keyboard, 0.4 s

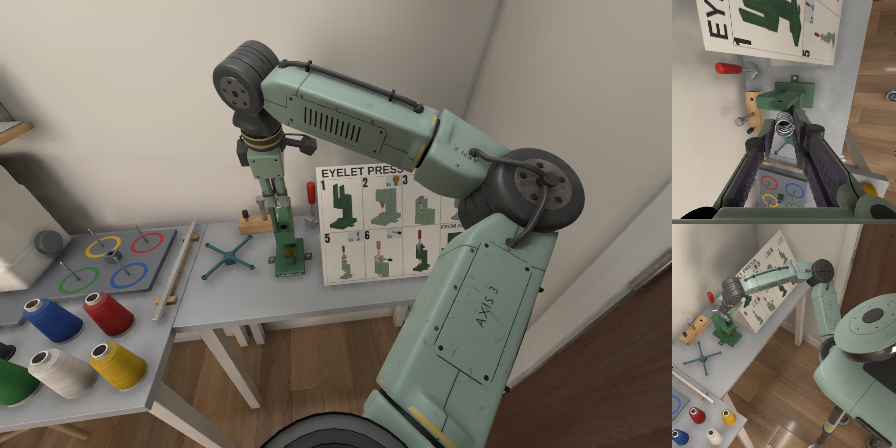R -123 323 466, -4 95 31, 12 31 -94, 23. Base. Camera 584, 0 66 75, 100 0 0

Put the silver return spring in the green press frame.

> a1 f49 w7 x2
